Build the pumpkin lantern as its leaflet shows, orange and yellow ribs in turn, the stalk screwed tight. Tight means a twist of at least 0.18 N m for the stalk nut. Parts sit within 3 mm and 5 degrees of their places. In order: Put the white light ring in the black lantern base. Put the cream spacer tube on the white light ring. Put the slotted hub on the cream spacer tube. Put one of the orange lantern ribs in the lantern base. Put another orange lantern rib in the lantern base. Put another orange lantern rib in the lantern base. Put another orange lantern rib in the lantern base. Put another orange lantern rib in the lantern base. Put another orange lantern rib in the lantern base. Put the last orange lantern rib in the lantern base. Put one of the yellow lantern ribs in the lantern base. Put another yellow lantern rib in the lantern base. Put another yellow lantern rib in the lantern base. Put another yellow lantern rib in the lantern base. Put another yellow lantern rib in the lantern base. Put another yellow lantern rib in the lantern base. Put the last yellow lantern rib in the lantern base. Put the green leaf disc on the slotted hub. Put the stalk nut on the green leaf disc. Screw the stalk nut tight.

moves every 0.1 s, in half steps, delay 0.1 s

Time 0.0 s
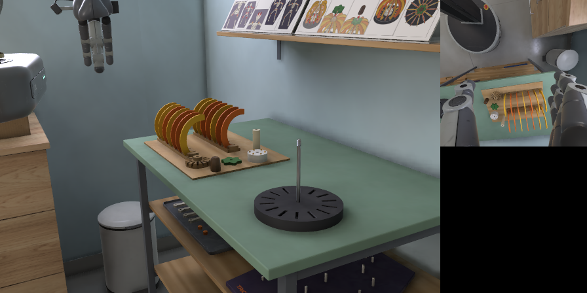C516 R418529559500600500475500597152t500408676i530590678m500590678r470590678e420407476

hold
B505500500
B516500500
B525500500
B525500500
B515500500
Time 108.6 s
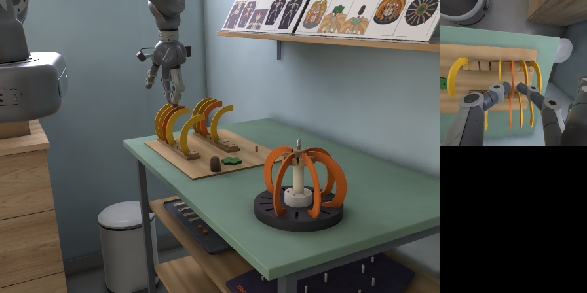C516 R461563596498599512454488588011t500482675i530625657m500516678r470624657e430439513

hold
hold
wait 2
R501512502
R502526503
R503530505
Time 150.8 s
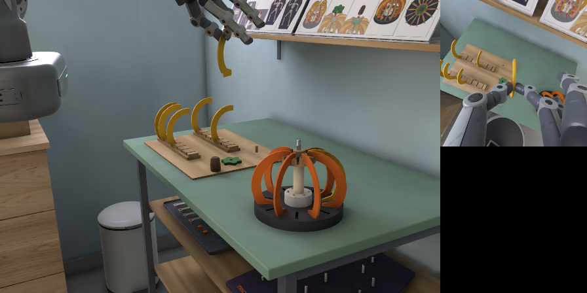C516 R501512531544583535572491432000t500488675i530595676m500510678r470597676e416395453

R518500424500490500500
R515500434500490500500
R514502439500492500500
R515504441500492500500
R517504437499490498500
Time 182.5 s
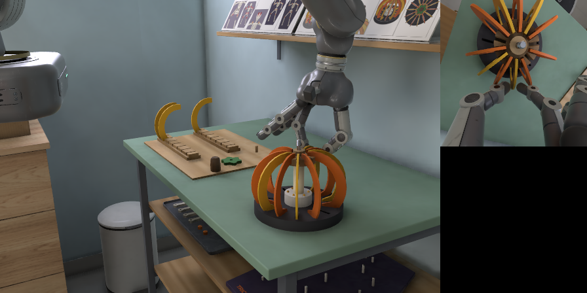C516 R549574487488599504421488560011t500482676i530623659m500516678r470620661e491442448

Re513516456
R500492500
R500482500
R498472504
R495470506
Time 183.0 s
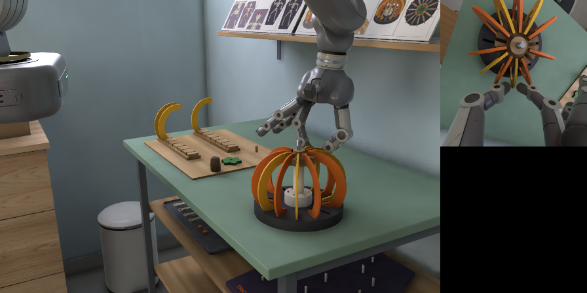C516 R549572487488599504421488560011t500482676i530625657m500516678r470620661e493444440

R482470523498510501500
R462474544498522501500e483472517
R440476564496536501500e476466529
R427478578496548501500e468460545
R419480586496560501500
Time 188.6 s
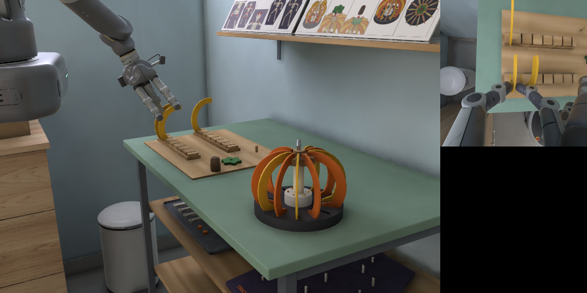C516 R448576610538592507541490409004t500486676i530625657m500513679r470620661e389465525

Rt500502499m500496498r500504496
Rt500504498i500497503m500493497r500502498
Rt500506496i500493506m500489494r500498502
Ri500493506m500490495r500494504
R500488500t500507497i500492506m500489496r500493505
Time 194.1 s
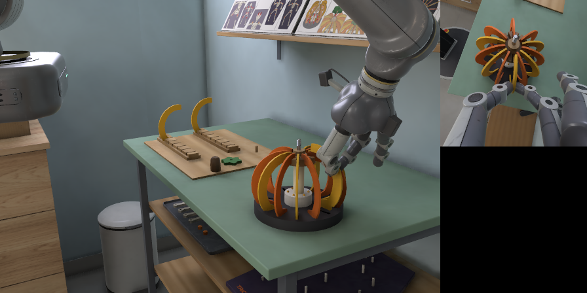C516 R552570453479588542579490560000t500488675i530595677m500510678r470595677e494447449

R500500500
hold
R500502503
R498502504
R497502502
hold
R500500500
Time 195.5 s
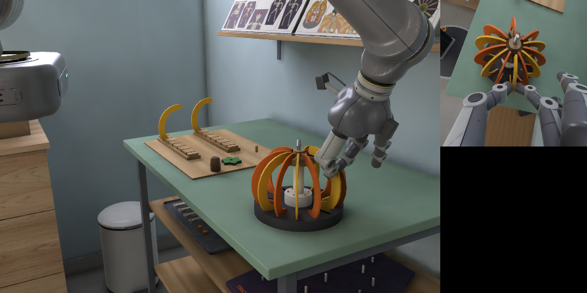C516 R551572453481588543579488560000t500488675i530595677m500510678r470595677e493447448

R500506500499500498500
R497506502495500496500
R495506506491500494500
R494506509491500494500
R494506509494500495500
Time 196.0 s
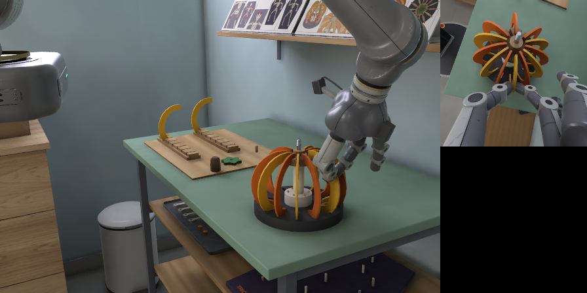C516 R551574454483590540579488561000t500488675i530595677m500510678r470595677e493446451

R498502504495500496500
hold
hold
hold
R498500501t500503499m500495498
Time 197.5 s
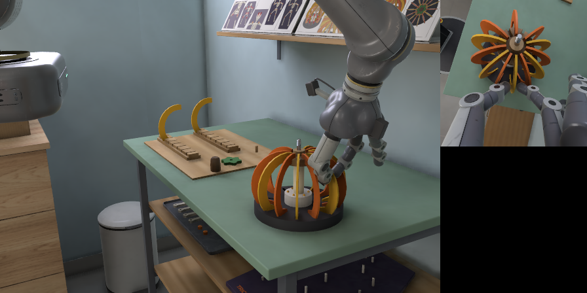C516 R550575455485592536578488561011t500482676i530616665m500516678r470612667e491444453

R502490496i500505496r500510492
R501478492i500505496
R504470492i500504496r500503497
R506464498i500503497
R506460523500504500500i500503497
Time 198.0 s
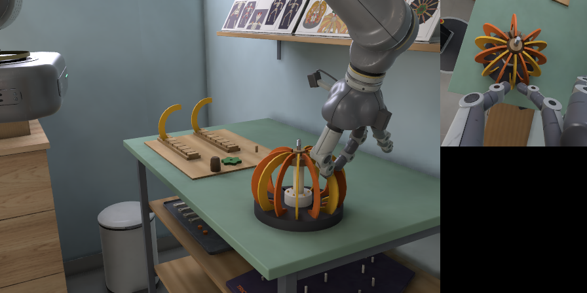C516 R551569454486592536578488561011t500482676i530621660m500516678r470623659e489441453

R502458552497508500500i500505496r500503497e474474536
R494460582497514500500r500504496e463470555
R486464605496520498500i500503497e452464563
R477468614496526498500e442460567
R467474616496528498500r500503497e436462569
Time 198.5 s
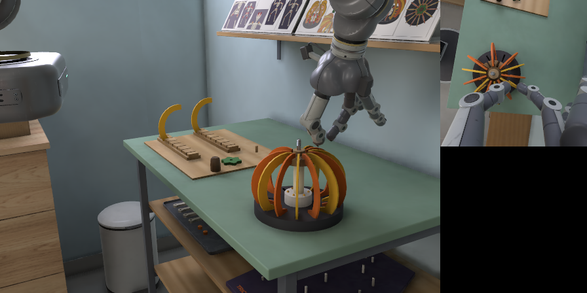C516 R550559474492593536586488550011t500482676i530625657m500516678r470622660e482434463

R461478615495530496500e431466568
R457482613493532497500e425470567
R454484608493534497500e423476564
R451486605493534497500e420482563
R448488603494534499500r500503497e417490563
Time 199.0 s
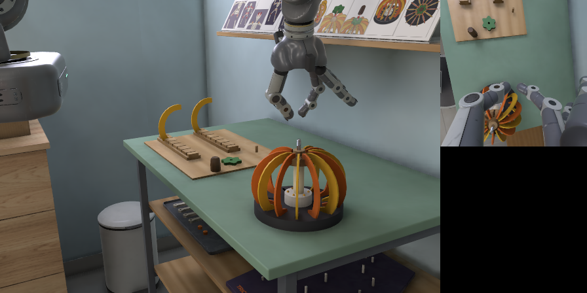C516 R538554507505595530598489519011t500482676i530625656m500516678r470621660e458425485

R446490601494536499500e416496564
R444492598493536500500e413504564
R443492596493536500500r500503497e413514564
R440494596493538500500
R437496595493538500500r500503497
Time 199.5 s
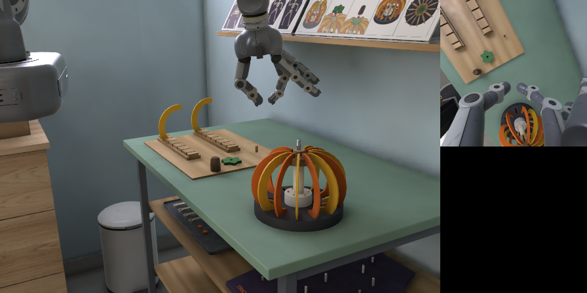C516 R524551532514597522599489488011t500482676i530625656m500516678r470619662e439426499

R436496594491538501500r500503497
R433498593492538503500r500503497
R429500594492538503500r500507494e415558553
R426502593492538503500e418566547
R422502594495538503500r500507493e430566539
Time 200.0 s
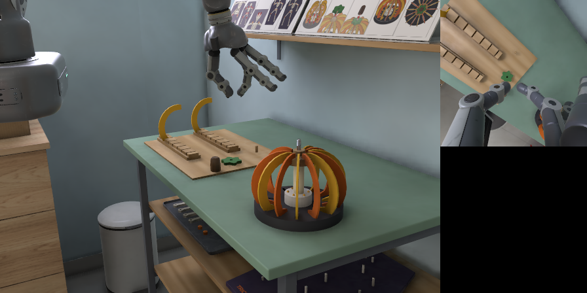C516 R506551557517598509588489454011t500482676i530625656m500516678r470620661e414437515

R418504592495538503500r500503497
R416506589493538505500r500502498
R413508588495536506500r500503498
R410512585496532505500r500504496
R409514579496530505500r500502498
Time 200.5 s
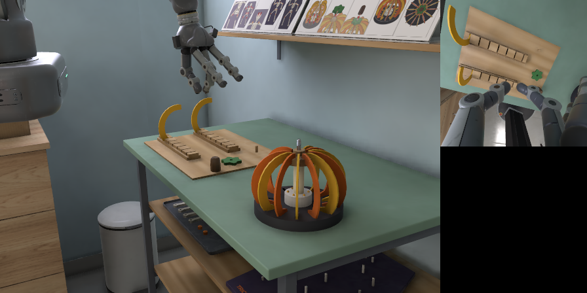C516 R479552585514599496564488424011t500482676i530625656m500516678r470624658e398458525

R407518573498528504500
R406524568499526506500
R413530556499522506500
R425534543501516504500e487546509
R448540527502508503500
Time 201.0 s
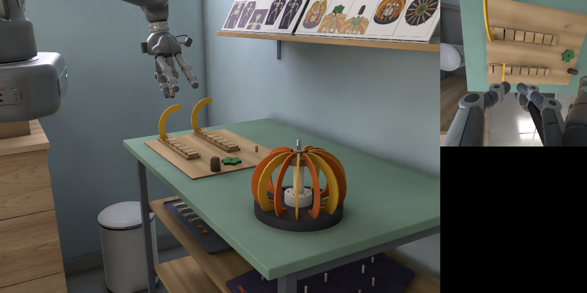C516 R457559601510599491547488412011t500482676i530625656m500516678r470625657e395469528

R471544511501504502500
R490536502
R499526498
R502516499
R502508499
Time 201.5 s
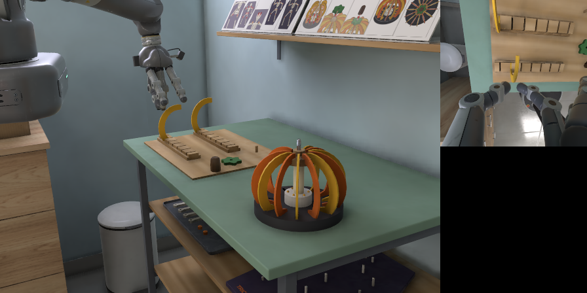C516 R451568603508599491544488411011t500482676i530625656m500516678r470625657e393476529

hold
hold
hold
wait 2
R500506497503500498500
R502512496507500495500
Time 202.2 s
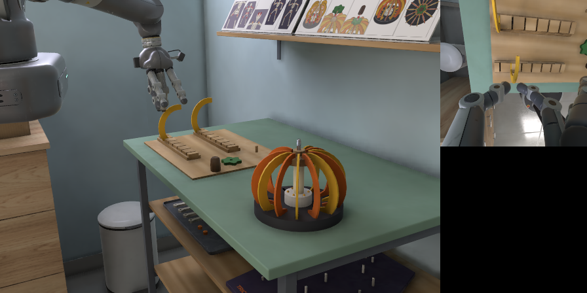C516 R451569603508599492544489411011t500482676i530625656m500516678r470625657e393477529

R501516494508500494500
R504518495508500494500
R502520496
R503520498
R503516498
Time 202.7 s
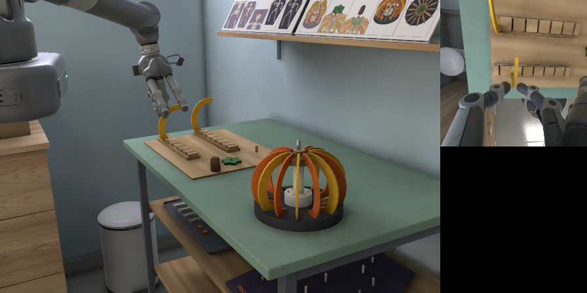C516 R452574602512599497544492410011t500482676i530625656m500516678r470625657e387477528

R502510499
hold
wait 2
Rt500505500m500495500
hold
Rm500494500
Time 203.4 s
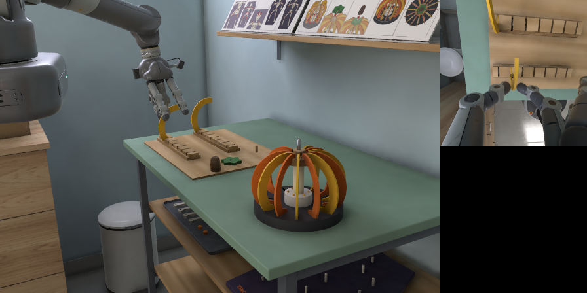C516 R452576602512599497544492410007t500484676i530625656m500514678r470625657e388478528

R502500499t500505500m500494500
Rt500505500m500495500
Rt500502499i500499501m500496498r500499501
R500498500t500504498i500494505m500492496r500494505
R500488500t500506497i500493506m500489494r500493506
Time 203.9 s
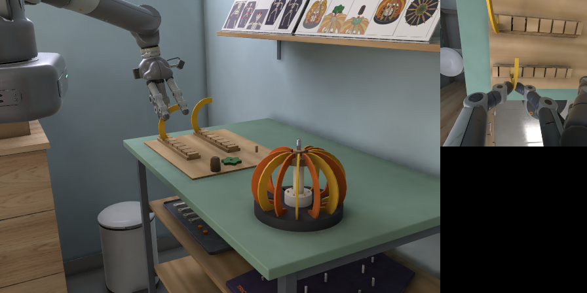C516 R452576602512599497544492410000t500487676i530625657m500511679r470624657e388478528

R502472499i500493506m500490495r500493506
R502462496t500507497i500492506m500489495r500492506
R503458490i500492506r500492506
R512464472500502500500i500492506r500492506
R524472447500506500500i500492505r500492505e481468491
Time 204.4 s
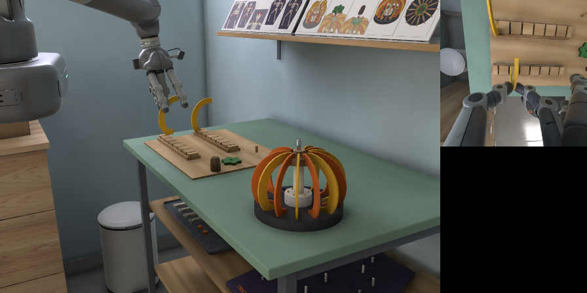C516 R453567601512599498543492410000t500488676i530613667m500510678r470612667e387473527

R537480420497512500500i500492505r500492505e475468486
R549484402499516498500i500492505e480462485
R553490392499520498500i500492504r500494503e488462486
R553494387497524500500e495470489
R554496386497526500500r500496502e500478493
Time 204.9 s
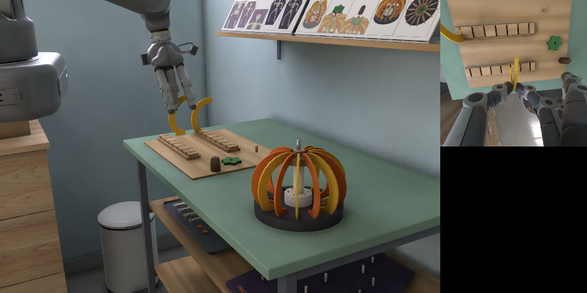C516 R466563573512599495528492404000t500488676i530599675m500510678r470601674e381461523

R556496388497526500500i500496502r500495502e507482495
R556498388497528500500
R554500386496530498500
R556500385496530498500r500498501
R556500388497530500500
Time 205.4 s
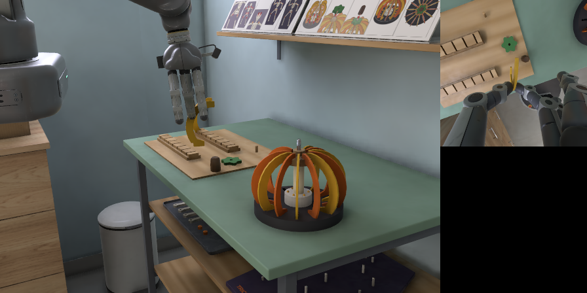C516 R480563544512599492504491400000t500488676i530595676m500510678r470596676e384457522

R557502387497530500500e541500510
R557502387497530500500e547506511
R556502388497528500500
R557504389497526500500
R558504388497524500500
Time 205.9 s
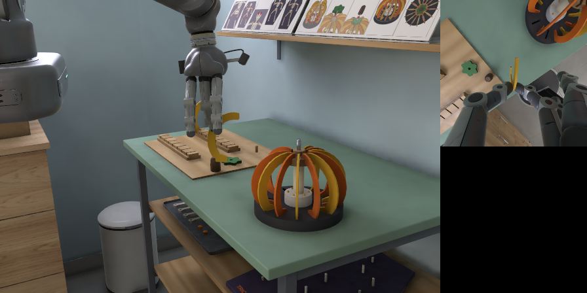C516 R497563510508599487474490404000t500488676i530595676m500510678r470595676e401455524

R560506390497522500500
R556508399497520500500
R554512410499516498500e574516502
R549518434499508498500
R542524456499504498500
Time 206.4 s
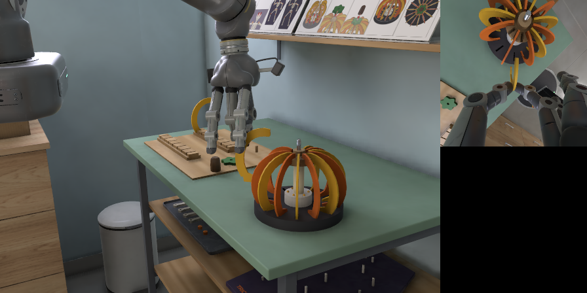C516 R511566485506599485459489409000t500488676i530595676m500510678r470595676e419457524

R533522477
R522516487
R513508494
R506504498
hold
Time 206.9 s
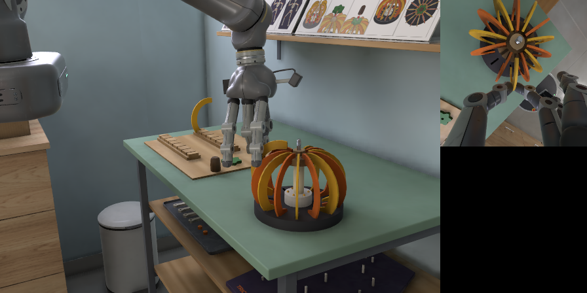C516 R517570480506599484458488410000t500488676i530595676m500510678r470595676e429461524

hold
R500500500
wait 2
R498504497502500499500
R497506495
R496506498
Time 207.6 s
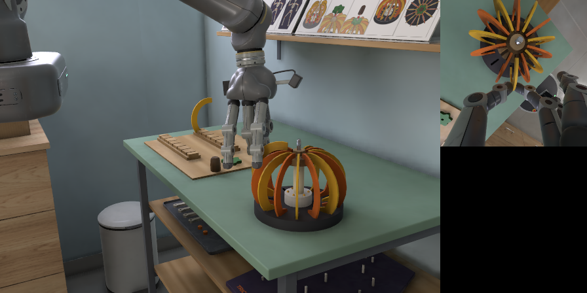C516 R517571480507599485458489410000t500488676i530595676m500510678r470595676e430461524

R497506500
R498506501501500502500
R500506500
R505510497503500505500
R509512496504500509500
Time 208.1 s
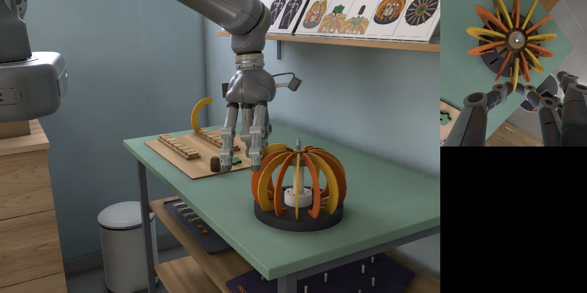C516 R517573480506599486458490410000t500488675i530595676m500510678r470595676e430461524

R512510496504500509500
R509508496503498508500
hold
R502502499501500502500
hold
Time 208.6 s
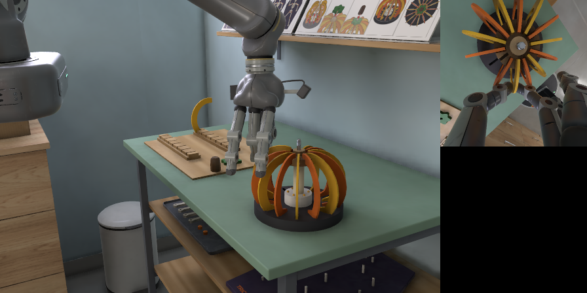C516 R519574479500599489460489409000t500488675i530595676m500510678r470595676e438461521

hold
hold
R500488500
R500476500
R494480502495500493500
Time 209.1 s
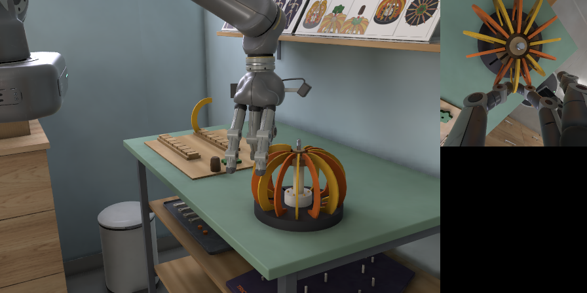C516 R519573479499599489459489409000t500488675i530595676m500510678r470595676e438460521

R489492505492500489500
R487498509491500484500
R490500507491500484500
R491500504494500487500
R493500505496500491500
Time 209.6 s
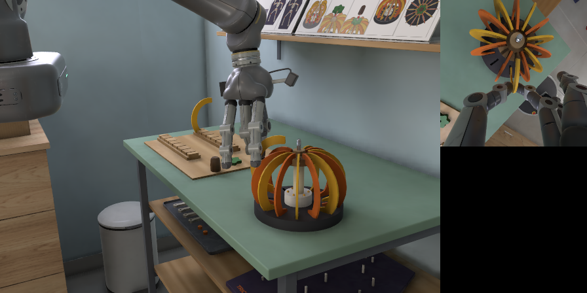C516 R517571481511598482458488410000t500488675i530595676m500510678r470595676e426462525

R497500502497500495500
R498500501
hold
hold
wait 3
R499510498500500493500
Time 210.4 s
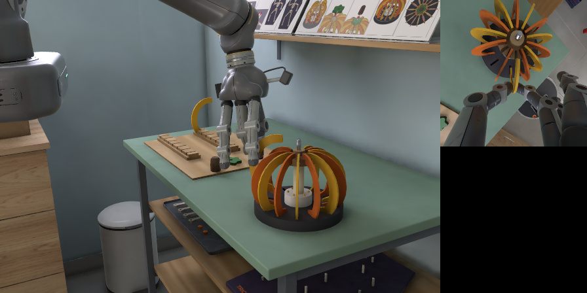C516 R516571481514597480458488410000t500488675i530595676m500510678r470595676e422463526

R499518498498502487500
R496516498498502490500
R497510500
R502508499
R500508500
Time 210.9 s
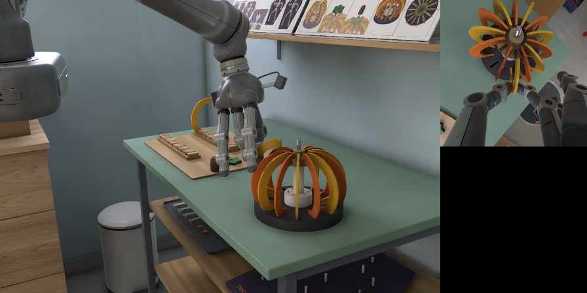C516 R516574481520596479456490411000t500488675i530595676m500510678r470595676e418467528

R497506502
R496504501
R494502502e494508502
hold
R498502501502500503500
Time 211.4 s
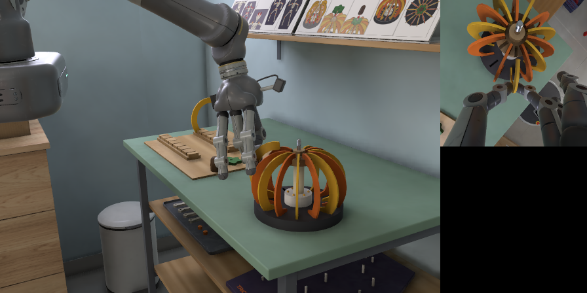C516 R515576481520596479456490411000t500488675i530595676m500510678r470595676e417469528

R505502497505500507500
R509502496504498509500
R511504495505500511500
R511504495505500511500
R511502495505500511500
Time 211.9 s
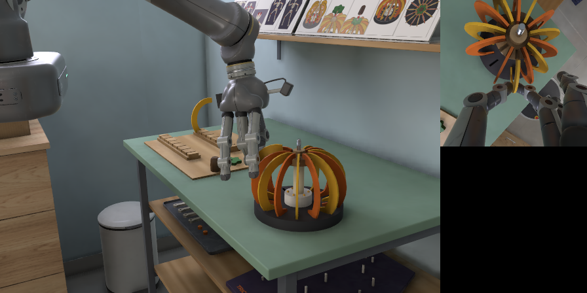C516 R516577480513598483457490410000t500488675i530595676m500510678r470595676e424466526

R509502496504500509500
R509502496501500509500
R508502497500500507500
R504502499502500506500
hold
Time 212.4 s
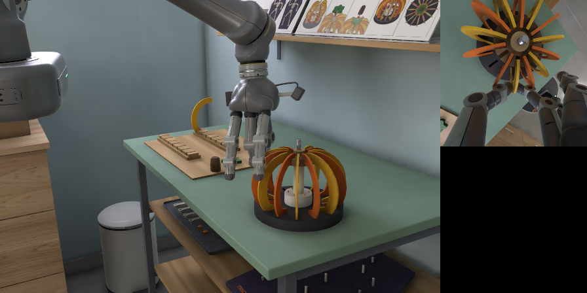C516 R518577480505599485458489410000t500488675i530595676m500510678r470595676e433465524

hold
Rt500505498m500492497
R503502498500502500500t500502499m500497499
Rt500499500m500501500
Rt500497500m500502500
Rt500496500m500503500
Rt500494500m500504500
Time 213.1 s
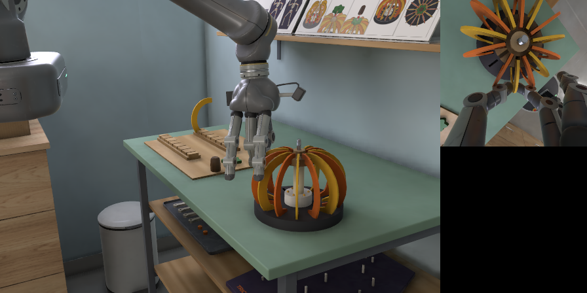C516 R518577480504599486458489410001t500487675i530595676m500511678r470595676e434464523

Rm500505500
Rt500494501m500506500
Rt500493502m500506501
Rt500493502m500506501
Rt500492502m500506501
Rt500492502m500505501
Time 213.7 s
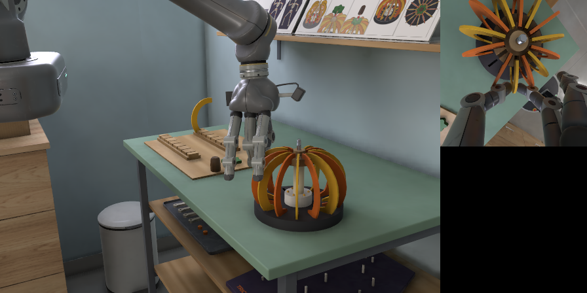C516 R518577480504599486458489410006t500485674i530595676m500515677r470595676e434464523

Rt500492502m500505502
Rt500492502m500505502
Rt500492502
Rm500505502
Rt500493502
R506500501
R503490500500500500500
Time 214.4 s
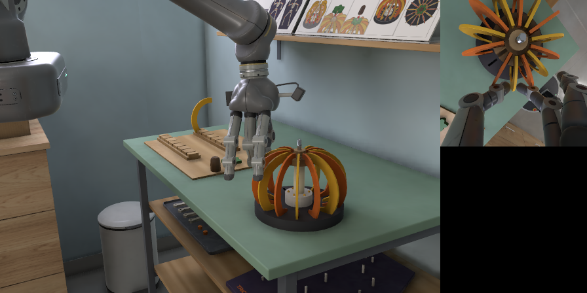C516 R518577480504599486458489410011t500481675i530595676m500516678r470595676e434464523

R500478503
R496466508500496500500
R493462517501490502500t500503500i500511494m500498499r500511494
R485460542501476504500t500505499i500517491m500497499r500517491
R478462567501460504500i500517490r500519488
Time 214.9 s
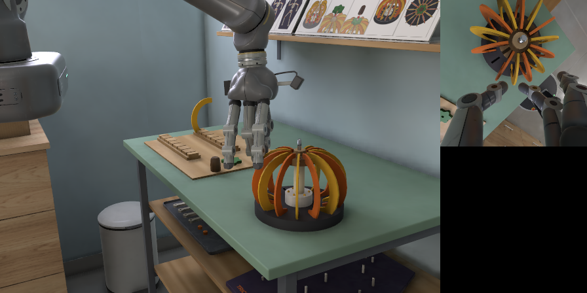C516 R517570482505599487461489408020t500477677i530597675m500520679r470597675e431459523

R468468593500442507500i500515489r500516489e447460493
R462474610500428510500i500511491r500513490e450462491
R461480615500416510500i500510492r500509493e459460487
R461486615498410511500r500505496
R462490610495406511500i500504497
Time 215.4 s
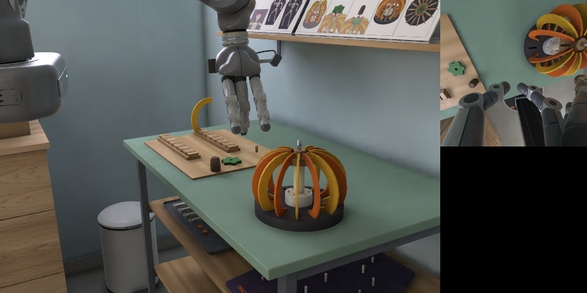C516 R509562508505599489520489403013t500481676i530621660m500517678r470622659e418447520

R464490606495406511500r500501499
R465492603492408510500
R467492599490408507500e487496499
R466494597491408504500e486498500
R465496596491406504500e487498499
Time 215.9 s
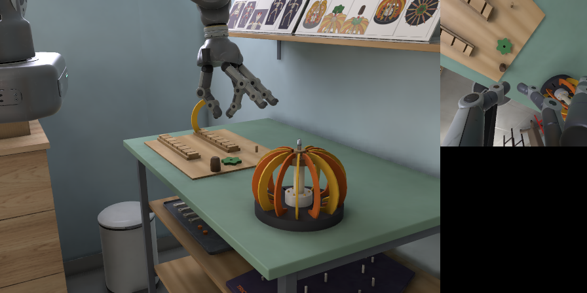C516 R499559537506599487590488458013t500481676i530625657m500517678r470624657e414442518

R468494593491406501500e487502502
R468496593490408500500
R466496595489408495500
R466498595491406494500
R466498597493406493500
